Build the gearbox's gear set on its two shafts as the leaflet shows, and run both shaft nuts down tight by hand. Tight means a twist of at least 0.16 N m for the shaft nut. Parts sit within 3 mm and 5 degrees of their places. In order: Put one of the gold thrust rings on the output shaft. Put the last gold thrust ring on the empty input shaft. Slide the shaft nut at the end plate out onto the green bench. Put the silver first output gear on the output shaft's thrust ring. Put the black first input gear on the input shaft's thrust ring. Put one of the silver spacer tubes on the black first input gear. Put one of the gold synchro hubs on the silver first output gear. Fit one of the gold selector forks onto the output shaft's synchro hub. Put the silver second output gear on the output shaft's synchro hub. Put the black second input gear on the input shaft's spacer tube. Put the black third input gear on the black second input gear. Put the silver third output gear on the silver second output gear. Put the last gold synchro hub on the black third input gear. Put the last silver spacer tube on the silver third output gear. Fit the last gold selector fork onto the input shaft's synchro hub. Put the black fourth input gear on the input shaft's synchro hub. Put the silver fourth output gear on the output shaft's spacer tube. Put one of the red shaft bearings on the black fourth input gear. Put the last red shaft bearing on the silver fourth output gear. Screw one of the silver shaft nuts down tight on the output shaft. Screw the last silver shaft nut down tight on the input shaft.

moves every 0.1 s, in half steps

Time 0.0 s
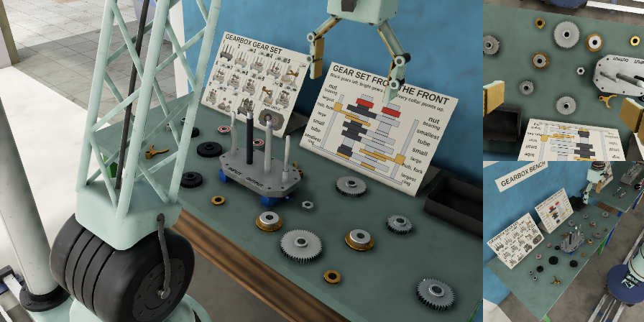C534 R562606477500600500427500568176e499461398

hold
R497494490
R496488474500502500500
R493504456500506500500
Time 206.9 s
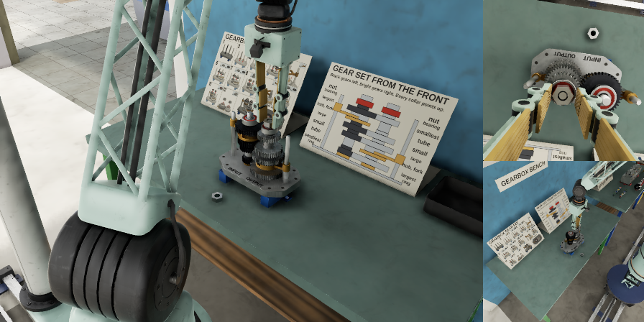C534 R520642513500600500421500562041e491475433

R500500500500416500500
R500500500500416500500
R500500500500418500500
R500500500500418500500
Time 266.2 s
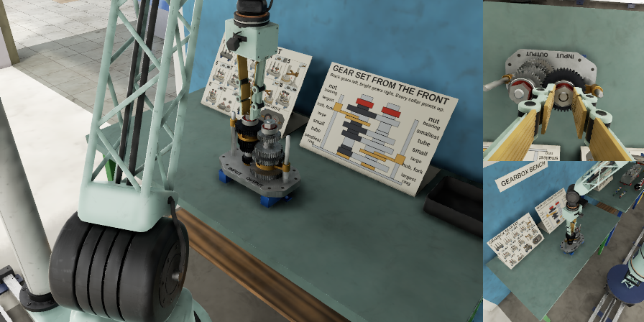C534 R507642525499600500439500579029e485479440

R500500502500582498500
R500500502500584500500
R500500502500584500500
R502500502500584498500
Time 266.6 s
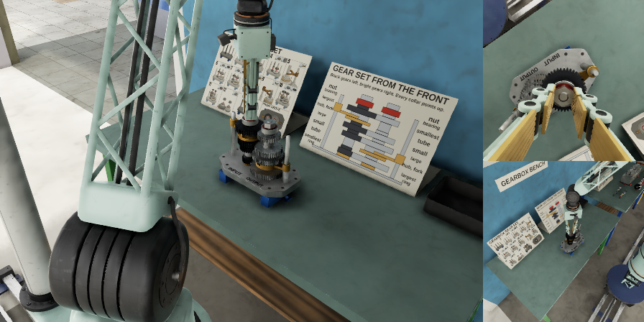C534 R507642525500600500496500600029e485478440

R500500502500582500500
R500500502500582500500
R500500502500584500500
R500500502500584500500
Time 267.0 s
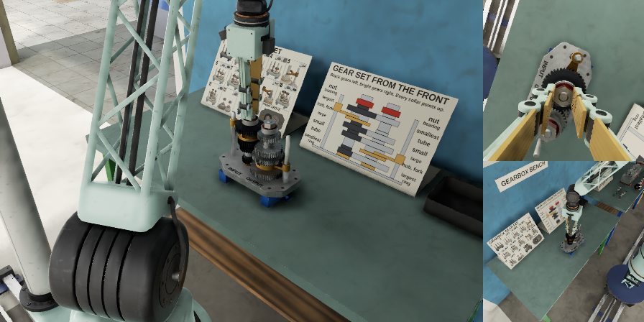C534 R507642525500600500554500584029e485478440

R500500502500582500500
R500500502500582500500
R500500502500584500500
R500500502500584500500
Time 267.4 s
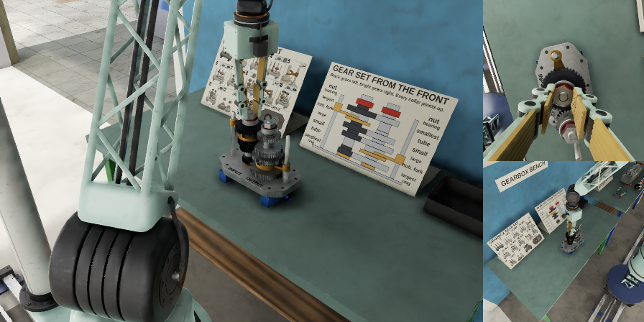C534 R507642525500600500593500538029e485478440

R500500502500578500500
R500500500500550500500
hold
hold
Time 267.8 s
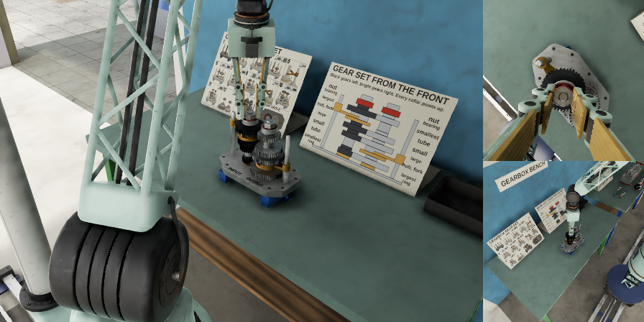C534 R507642525500600500600500501029e485478440

hold
R500500502500500500514
R500500502500500500512
hold
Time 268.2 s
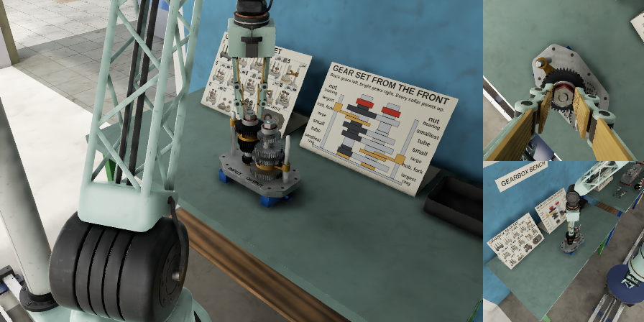C534 R507642525500600500600500501042e485478440

hold
hold
hold
R500498498500482500500
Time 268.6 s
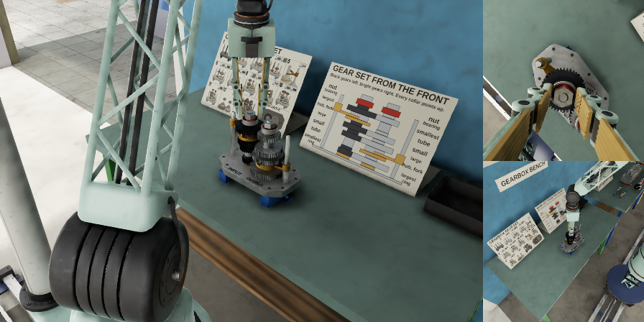C534 R507642525500600500600500502041e485479440

R500498498500450500500
R500500500500424500500
R500502502500416500500
R500500500500416500500
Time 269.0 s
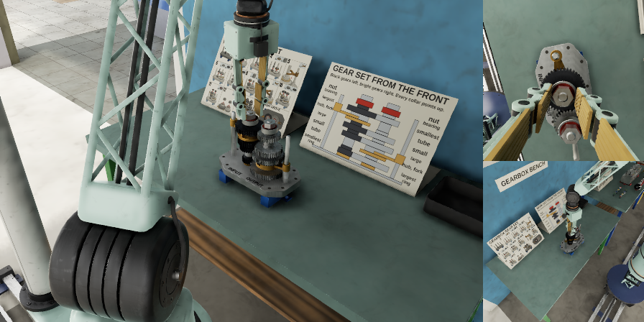C534 R507642525500600500584500554041e485478440

R500498500500416500500
R500500500500418500500
R500502500500418500500
R500500500500418500500
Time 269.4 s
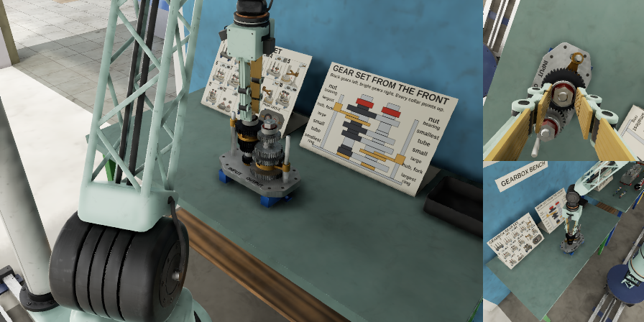C534 R507642525500600500538500592041e485478440

R500498500500416500500
R500500500500416500500
R500500500500418500500
R500500500500418500500
